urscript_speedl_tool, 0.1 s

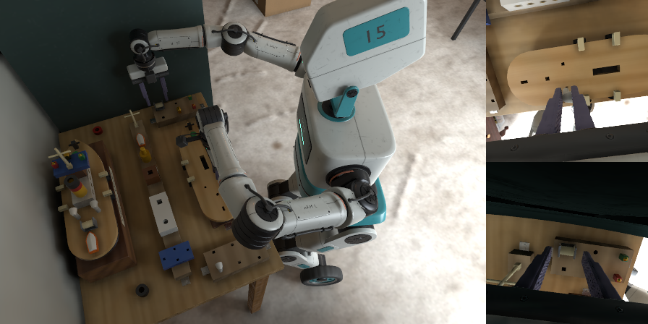R -326 929 884, 0 100 0, 92 0 38, 58. L -77 892 535, 1 100 0, -38 0 92, 17. Base. Camera 1011, 0 84 54, 100 0 0

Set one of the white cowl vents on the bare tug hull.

speedl(in_tool([0.000, 0.000, 0.000, 0.00, 0.00, 0.00]), a=5) # right
rq_move(140) # right
speedl(in_tool([-0.009, -0.008, 0.031, 0.00, 0.00, 0.00]), a=5) # left
rq_move(255) # left
set_base([0.000, 0.000, 0.00])
